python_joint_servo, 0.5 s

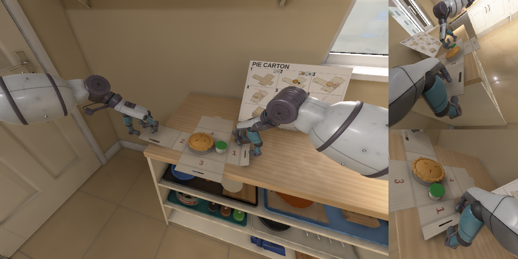R joints 112 33 -79 104 69 -72 21, 729 24 9, -10 -15 -98, 64 74 -18, 31, tips 25 23 135, 24 94 137, 8 54 93. L joints 112 88 -85 104 128 -55 -65, 626 451 22, 8 -14 -99, -41 90 -16, 29, tips 25 -25 135, 24 -94 137, 8 -55 93. Torso joints 291. Base. Head 25 38. Camera 253 36 452, 71 33 -62, 42 -91 0
right.servo_j([1.956, 0.576, -1.374, 1.820, 1.211, -1.252, 0.369])
right.gripper.move(0.031)
right.move_thumb(0.025, 0.023, 0.135)
right.move_index(0.024, 0.094, 0.137)
right.move_middle(0.008, 0.054, 0.093)
left.servo_j([1.949, 1.528, -1.477, 1.821, 2.235, -0.952, -1.135])
left.gripper.move(0.029)
left.move_thumb(0.025, -0.025, 0.135)
left.move_index(0.024, -0.094, 0.137)
left.move_middle(0.008, -0.055, 0.093)
torso.move(0.291)
base.move(0.000, 0.000, 0.000)
head.move(0.436, 0.671)

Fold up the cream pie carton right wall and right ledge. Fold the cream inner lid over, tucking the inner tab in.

right.servo_j([1.956, 0.575, -1.377, 1.819, 1.207, -1.256, 0.376])
right.move_thumb(0.026, 0.024, 0.135)
right.move_index(0.023, 0.096, 0.139)
right.move_middle(0.009, 0.054, 0.093)
left.servo_j([1.905, 1.502, -1.478, 1.711, 2.406, -0.943, -1.317])
left.gripper.move(0.031)
left.move_thumb(0.024, -0.023, 0.136)
left.move_index(0.024, -0.094, 0.138)
left.move_middle(0.008, -0.054, 0.093)
head.move(0.433, 0.671)
